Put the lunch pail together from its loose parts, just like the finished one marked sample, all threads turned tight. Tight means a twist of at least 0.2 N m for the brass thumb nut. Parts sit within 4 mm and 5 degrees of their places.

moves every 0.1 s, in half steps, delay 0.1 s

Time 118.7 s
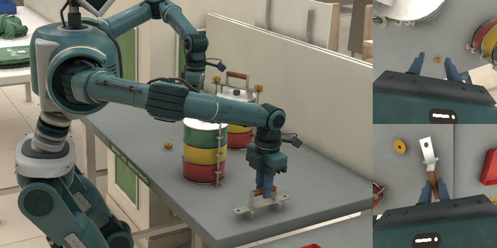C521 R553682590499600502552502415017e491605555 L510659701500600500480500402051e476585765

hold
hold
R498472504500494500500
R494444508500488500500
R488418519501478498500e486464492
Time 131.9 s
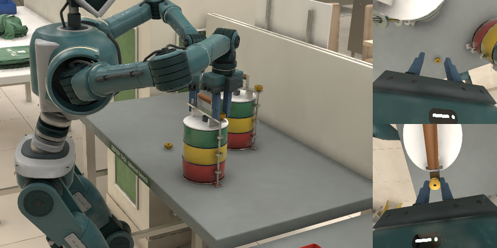C521 R526641628498600502585501553026e492589561 L510659701500600500480500402051e476586765

R502504501497610501500
R502504501499612502500
R502504501499612502500e495482502
R502504501499612502500
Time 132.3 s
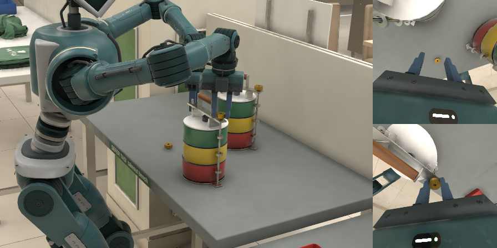C521 R526642629498600502597502475026e491586561 L510659701500600500480500402051e476586765

R501504498499612502500
R501504498499612502500
R501504498499612502500e494482504
R501504498499612502500
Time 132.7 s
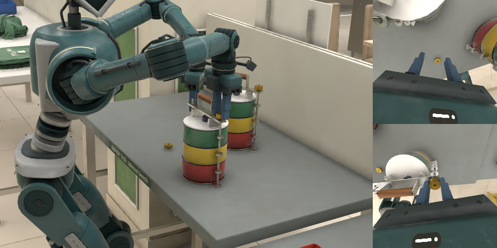C521 R526642629498600502548503413026e490583562 L510659701500600500480500402051e476585765

R501504498499612502500
R501504498499612502500
R501504498499612502500e494480508
R501504498499610502500
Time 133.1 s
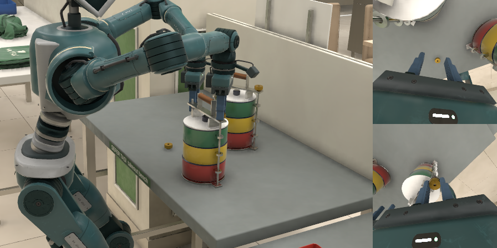C521 R526642629498600502470502405026e489580563 L510659701500600500480500402051e476585765

R501504498499610502500
R501504498499612502500
R501504498497612501500e494476513
R501504498497612501500
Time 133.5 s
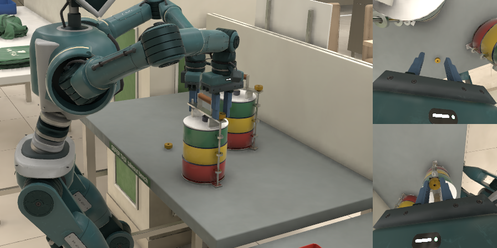C521 R526642629498600502410500456026e488576564 L510659701500600500480500402051e476586765

R501504498499604502500
R501502498499566502500
R501502498499526502500
hold
